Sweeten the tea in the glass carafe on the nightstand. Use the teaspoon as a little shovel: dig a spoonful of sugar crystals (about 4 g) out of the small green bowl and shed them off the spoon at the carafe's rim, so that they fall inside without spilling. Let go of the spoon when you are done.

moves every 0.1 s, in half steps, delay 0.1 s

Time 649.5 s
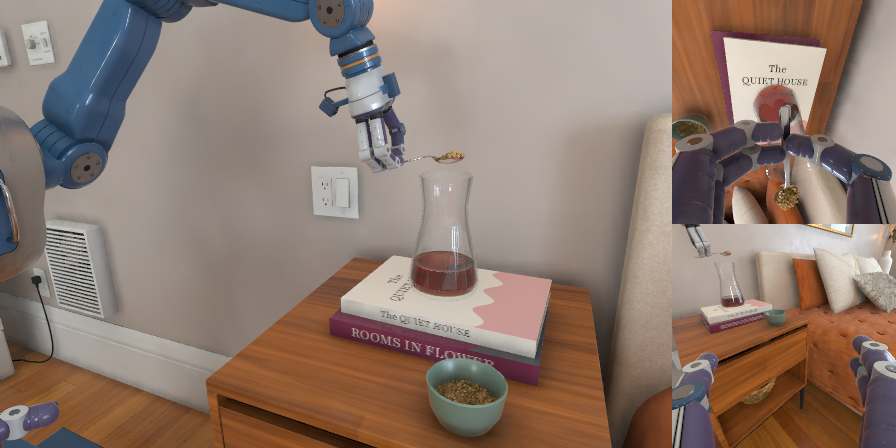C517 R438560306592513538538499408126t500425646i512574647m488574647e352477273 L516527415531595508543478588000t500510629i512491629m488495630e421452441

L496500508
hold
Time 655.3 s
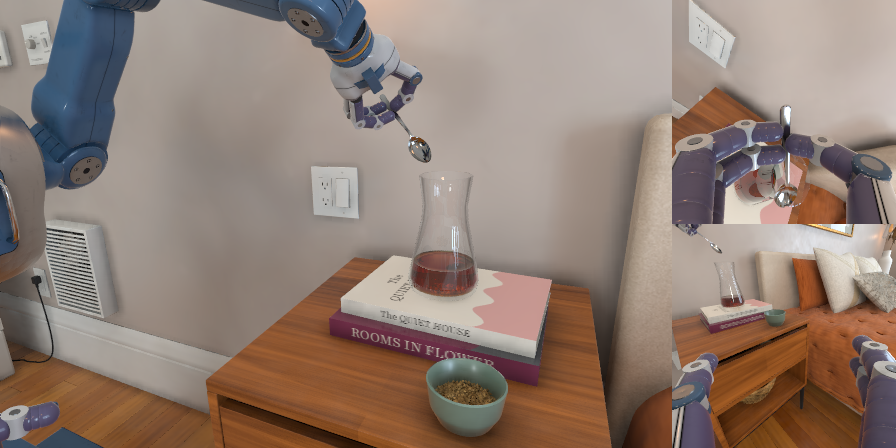C517 R438560305592513538538499408126t500425646i512574647m488574647e352477273 L516508419540559570587451491000t500510629i512491629m488495630e418454415

L480550470472508524500
L479554466471510525500
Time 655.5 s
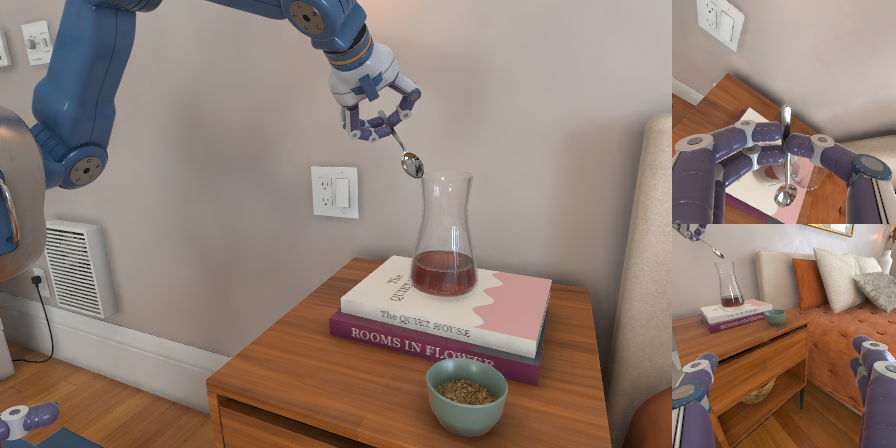C517 R438560305592513538538499408126t500425646i512574647m488574647e352477273 L514512416538567565590456493000t500510629i512491629m488495630e418454416

L480554463471510525500
L479554461470510523500
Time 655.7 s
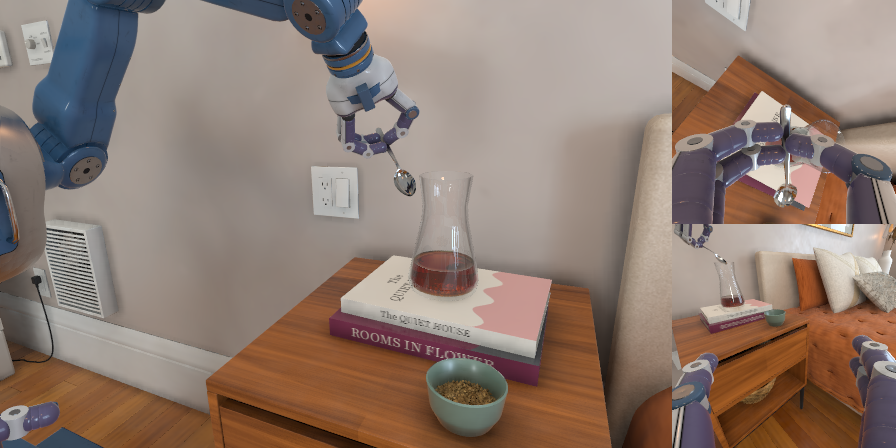C517 R438560305592513538538499408126t500425646i512574647m488574647e352477273 L512520411532578554594466494000t500510629i512491629m488495630e419454417

L478556457469510521500
L477558455469510521500
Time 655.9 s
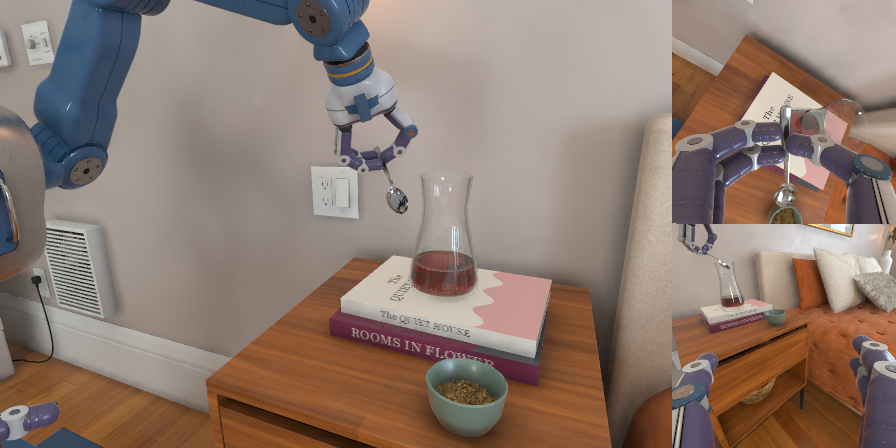C517 R438560305592513538538499408126t500425646i512574647m488574647e352477273 L511524408528584547596472494000t500510629i512491629m488495630e420455417

L475558452467508520500
L475560449466508518500
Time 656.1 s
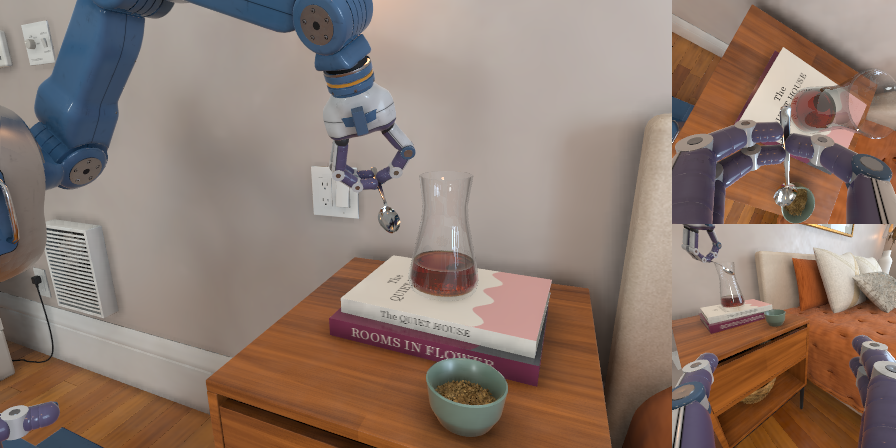C517 R438560305592513538538499408126t500425646i512574647m488574647e352477273 L508532401521592533598480493000t500510629i512491629m488495630e421456418

L475566449466508518500
L475572449466506518500
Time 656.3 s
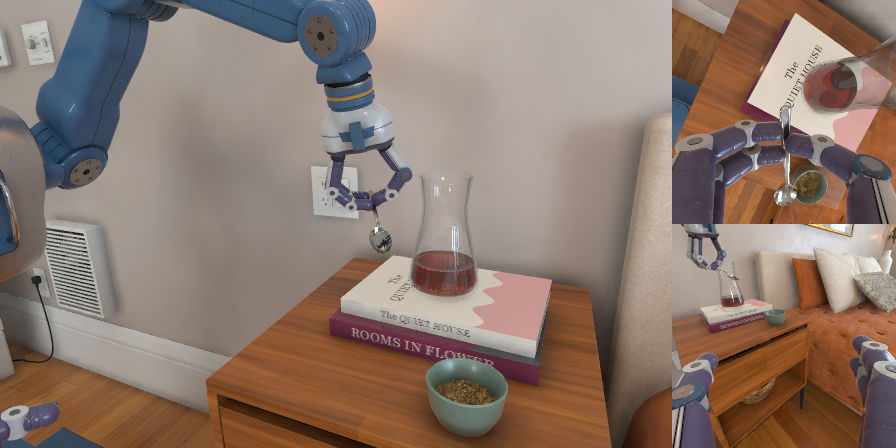C517 R438560305592513538538499408126t500425646i512574647m488574647e352477273 L506537397517596524599485492000t500510629i512491629m488495630e423457418

L476580451465504516500
L476588454466502514500
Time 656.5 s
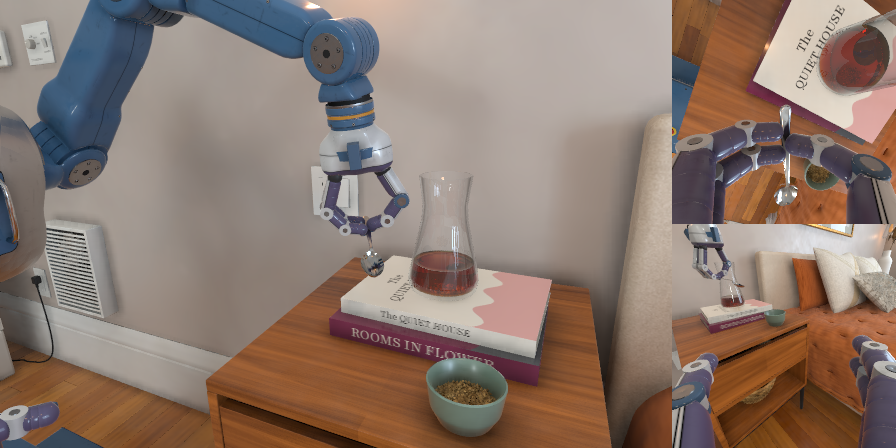C517 R438560305592513538538499408126t500425646i512574647m488574647e352477273 L504545391511599512599490491000t500510629i512491629m488495630e425459418

L476594461471500510500
L475596471477498509500
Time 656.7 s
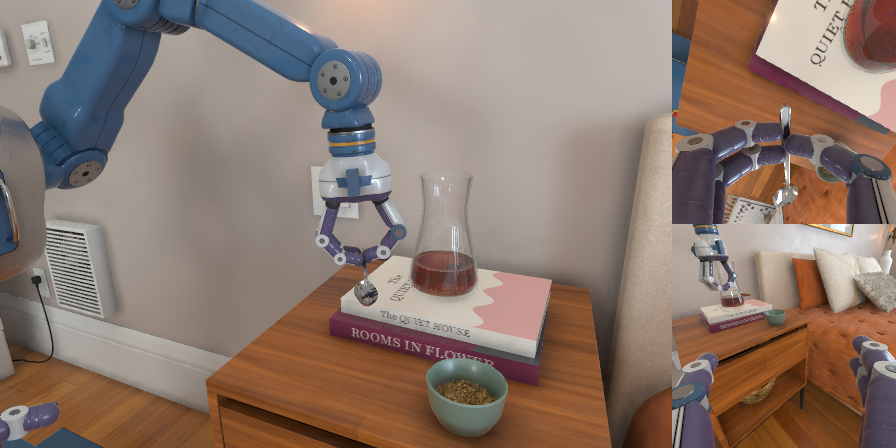C517 R438560305592513538538499408126t500425646i512574647m488574647e352477273 L501554385505600500599495491000t500510629i512491629m488495630e428462418

L480590485485496506500
L481586494489496502500
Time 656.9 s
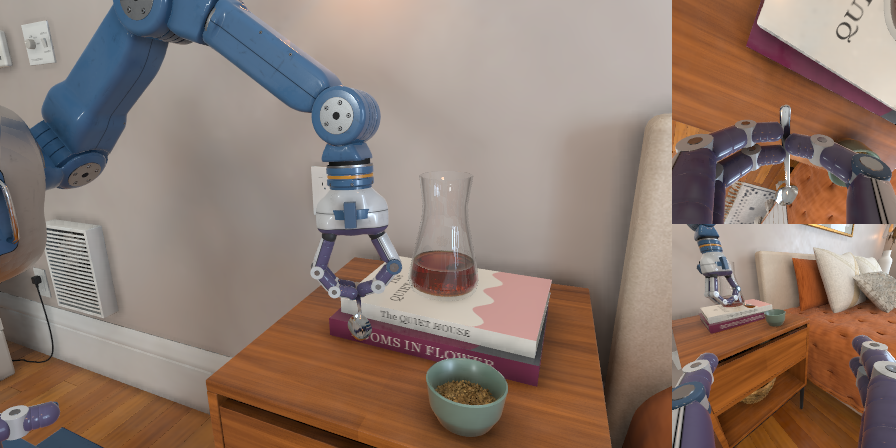C517 R438560306592513538538499408126t500425646i512574647m488574647e352477273 L499564380502600490600498491000t500510629i512491629m488495630e431466417

L481576501494498502500
L483562507
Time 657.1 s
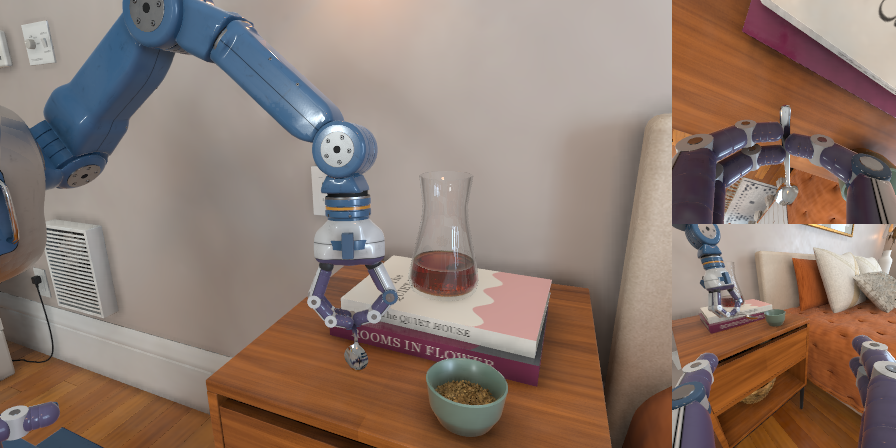C517 R438560305592513538538499408126t500425646i512574647m488574647e352477273 L497577379500599485600499493000t500510629i512491629m488495630e434469417

L486550507
L490540507499498498500
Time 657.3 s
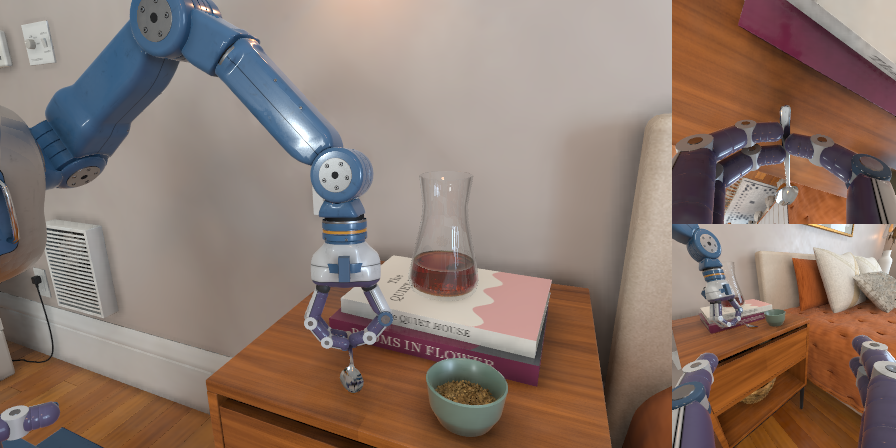C517 R438560305592513538538499408126t500425646i512574647m488574647e352477273 L495584379499599484600500493000t500510629i512491629m488495630e436472416

L495526503
L497514502500500500500
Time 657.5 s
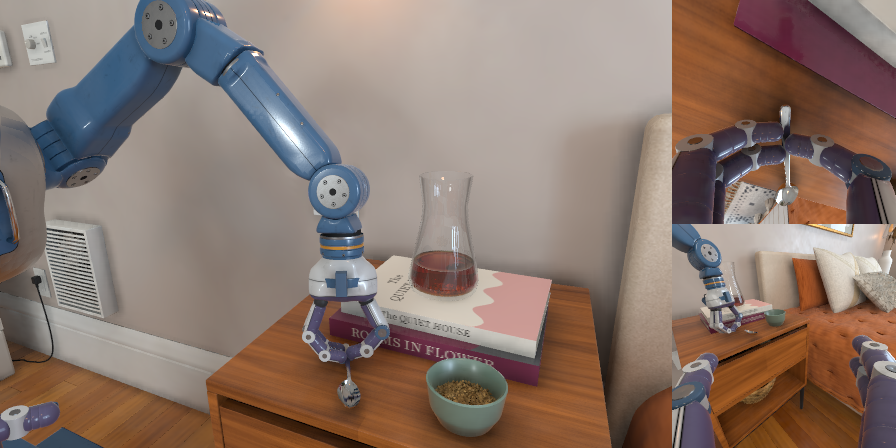C517 R438560305592513538538499408126t500425646i512574647m488574647e352477273 L494589379499599484600500494000t500510629i512491629m488495630e438474416

hold
L497502502
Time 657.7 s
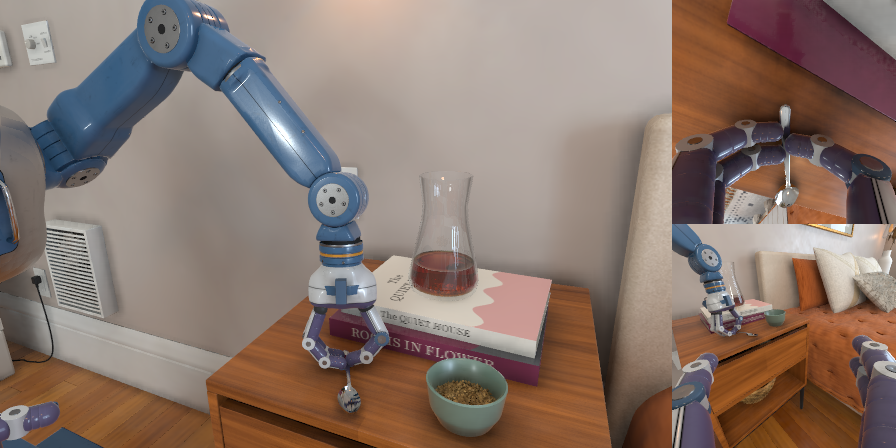C517 R438560306592513538538499408126t500425646i512574647m488574647e352477273 L494590379499599484600500494000t500510629i512491629m488495630e438475416

hold
hold
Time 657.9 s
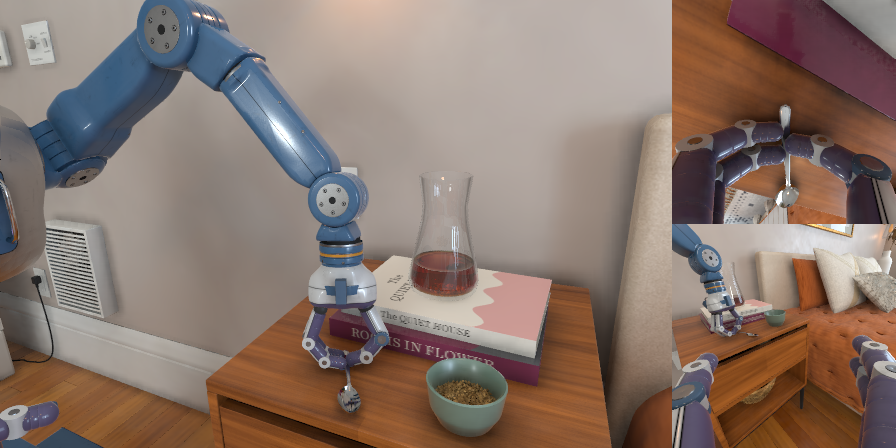C517 R438560305592513538538499408126t500425646i512574647m488574647e352477273 L494590379500599484600500494000t500510629i512491629m488495630e438475416

L497500502t500499500m500501500
L497498502t500499500i500501500m500501500
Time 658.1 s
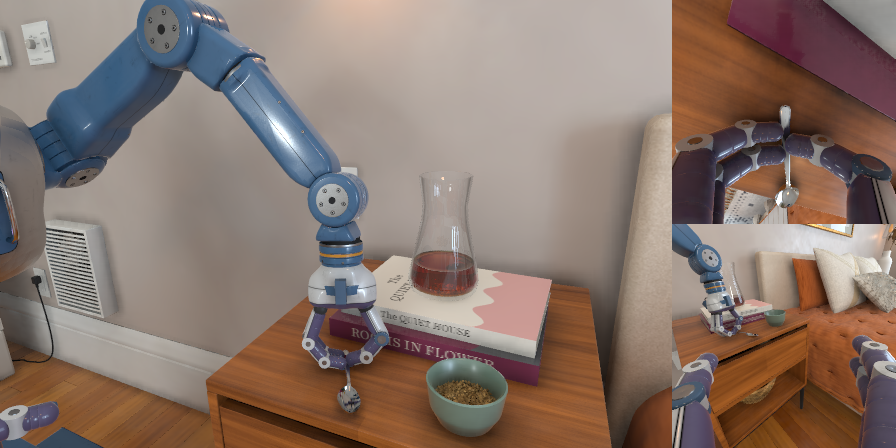C517 R438560305592513538538499408126t500425646i512574647m488574647e352477273 L494590379500599484600499494000t500510629i512491629m488495630e438475416

Lt500502500i500498500m500498500
L497496502t500505500i500495500m500495500
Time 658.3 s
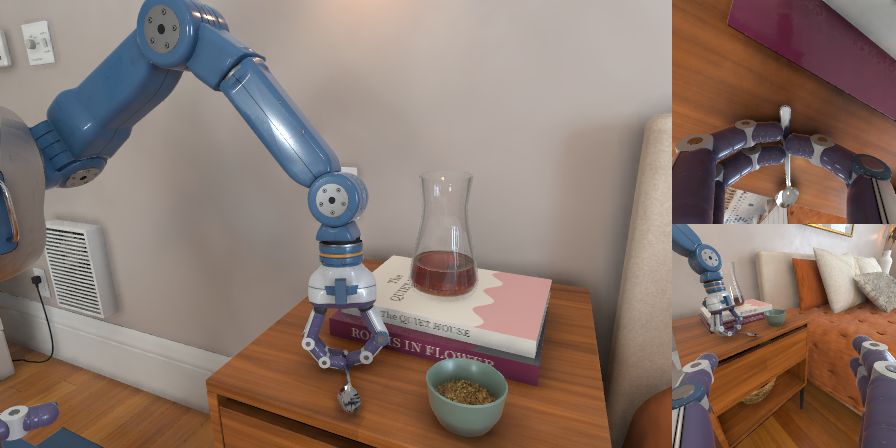C517 R438560305592513538538499408126t500425646i512574647m488574647e352477273 L494590379500599484600500494000t500510629i512491629m488495630e438475416

Lt500511500i500488500m500487500
L498494501t500523501i500478503m500478501
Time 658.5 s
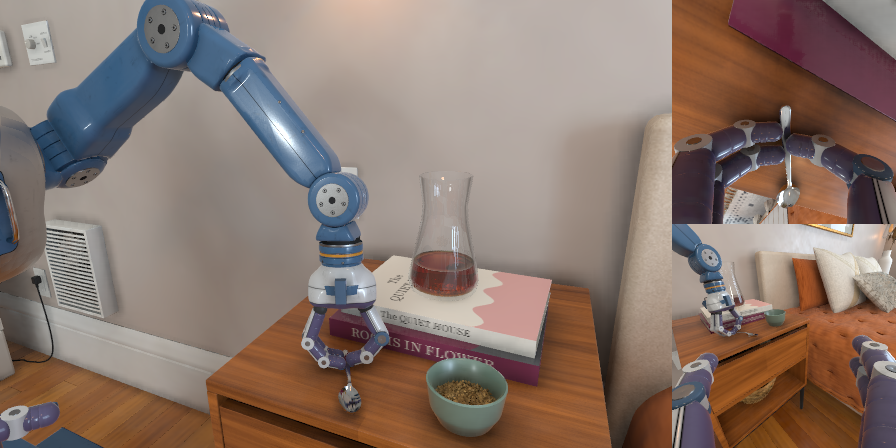C517 R438560305592513538538499408126t500425646i512574647m488574647e352477273 L494590380499599484600500494002t500511629i512490629m488493630e438475416

L498490501t500522508i500473517m500467516
L498484501t500521514i500480514m500474515
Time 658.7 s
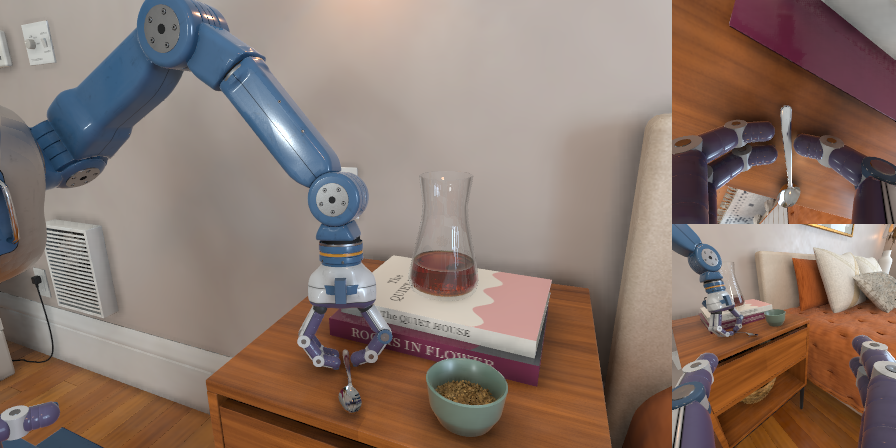C517 R438560305592513538538499408126t500425646i512574647m488574647e352477273 L494590380499599484600500494021t500521630i512480630m488483630e438475416

L496476501t500514513i500485512
L494474502t500508507i500485506
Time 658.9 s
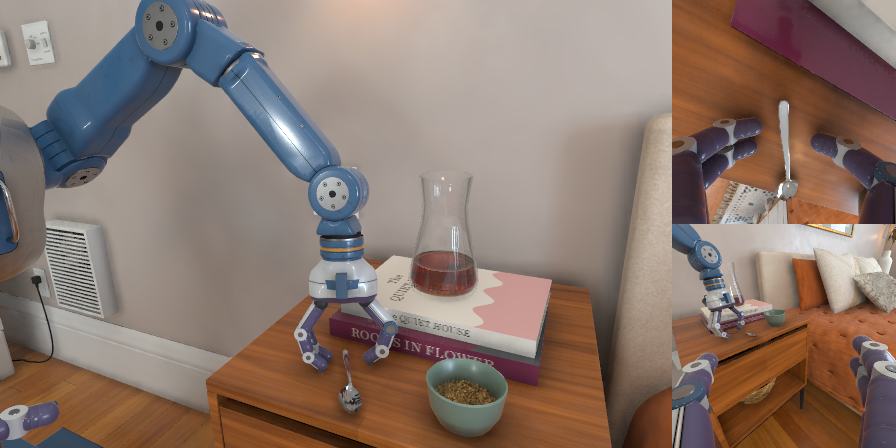C517 R438560306592513538538499408126t500425646i512574647m488574647e352477273 L495588379500599484600499494052t500536637i512471639m488462643e437474416

L498458501502500499500i500486504
L502440499504500499500i500495501
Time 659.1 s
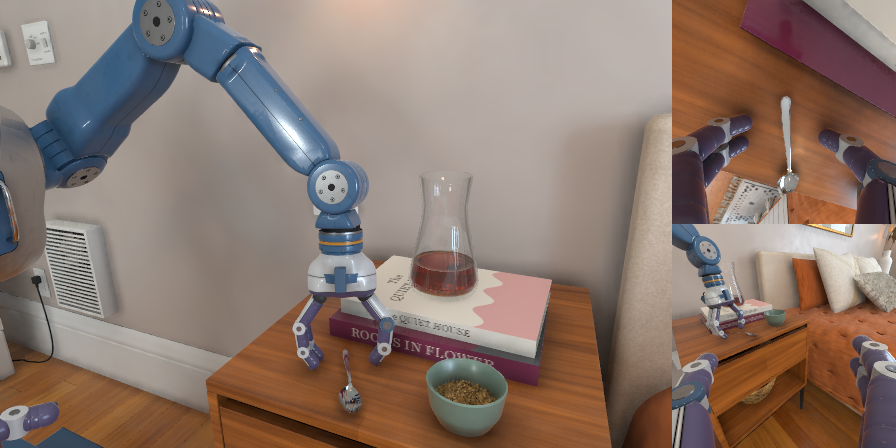C517 R438560305592513538538499408126t500425646i512574647m488574647e352477273 L494585379499599484600500494067t500543644i512460645m488458645e436472416

L508426494512500499500i500500499
L513422491519500499500i500503499
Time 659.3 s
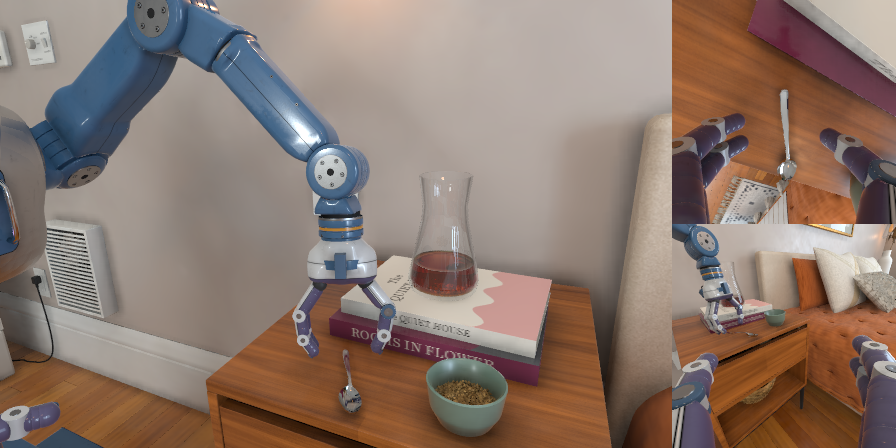C517 R438560306592513538538499408126t500425646i512574647m488574647e352477273 L495579379500599485600500494071t500544644i512454646m488457645e434469417

L515444490519500499500
L512470492516500499500
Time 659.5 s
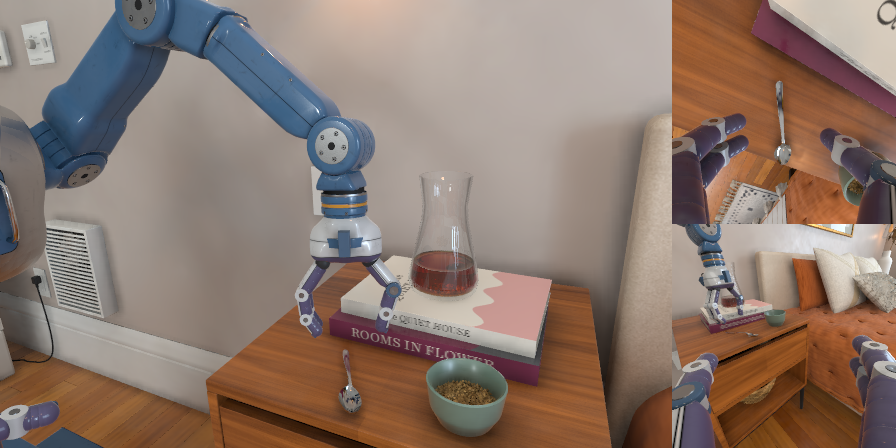C517 R438560306592513538538499408126t500425646i512574647m488574647e352477273 L497571378500600492600500494070t500544644i512456645m488457645e432467414

L505490497510500500500
hold
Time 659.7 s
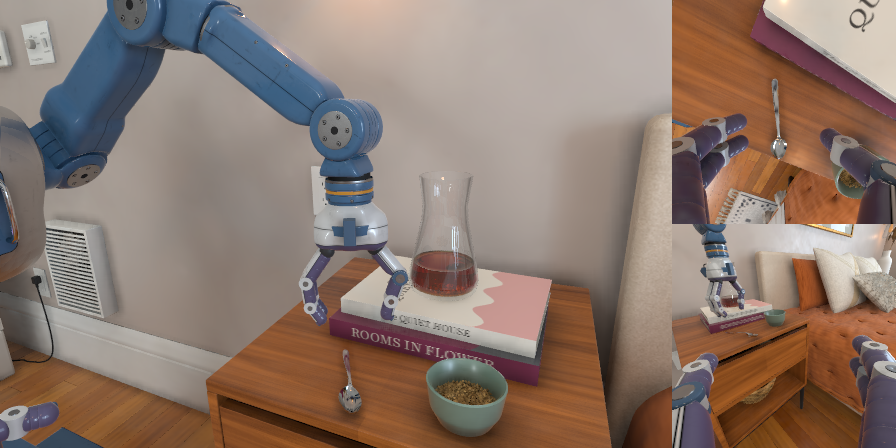C517 R438560305592513538538499408126t500425646i512574647m488574647e352477273 L498567377500600498600500494069t500544644i512457645m488457645e431468411

hold
hold
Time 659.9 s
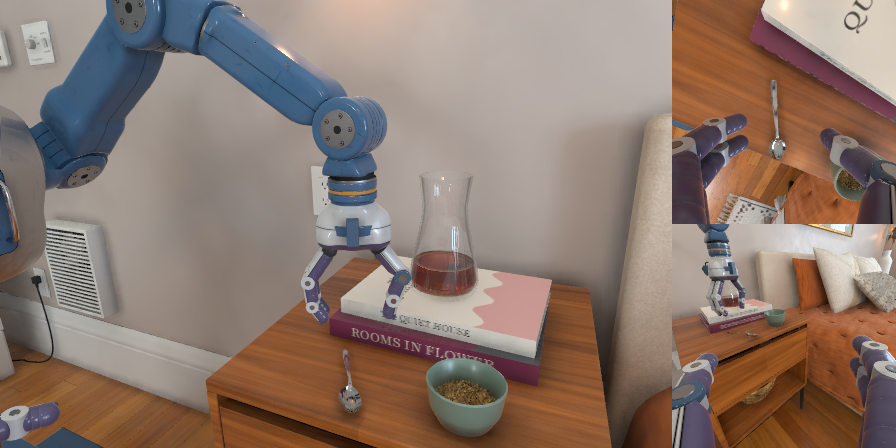C517 R438560305592513538538499408126t500425646i512574647m488574647e352477273 L499567377500600500600500494069t500544644i512457645m488457645e431469411

hold
hold
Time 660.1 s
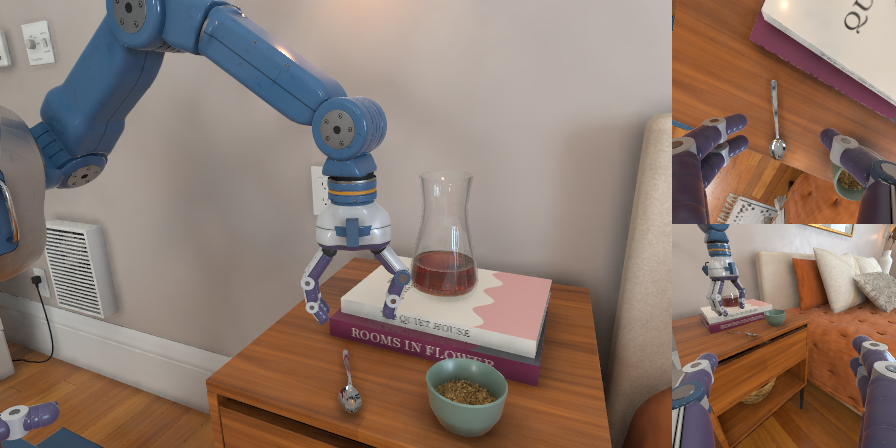C517 R438560306592513538538499408126t500425646i512574647m488574647e352477273 L499567377500600500600500494069t500544644i512457645m488457645e431469411

hold
hold
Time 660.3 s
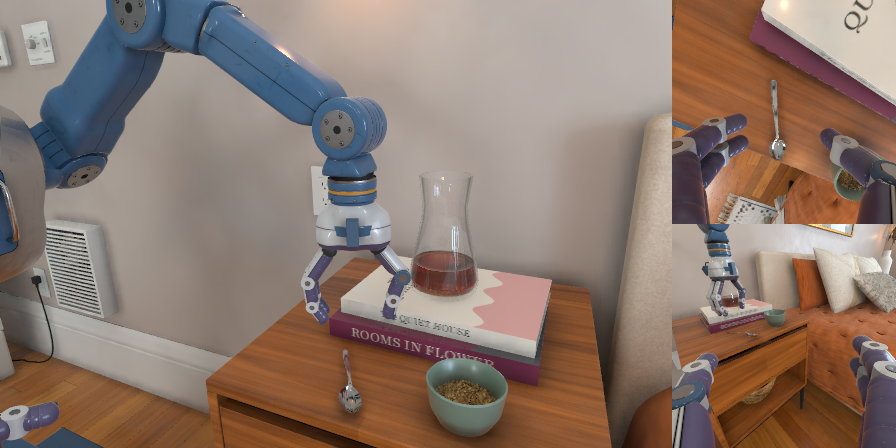C517 R438560305592513538538499408126t500425646i512574647m488574647e352477273 L499567377500600500600500494069t500544644i512457645m488457645e431469411

hold
hold
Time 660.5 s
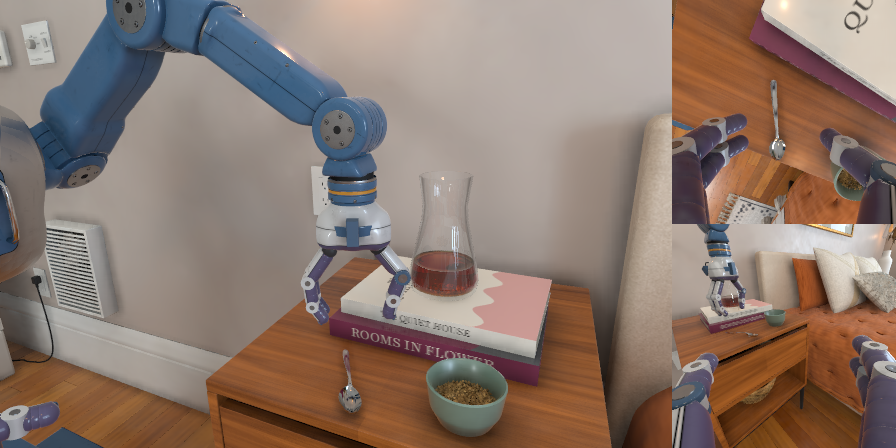C517 R438560305592513538538499408126t500425646i512574647m488574647e352477273 L499567377500600500600500494069t500544644i512457645m488457645e431469411

hold
hold
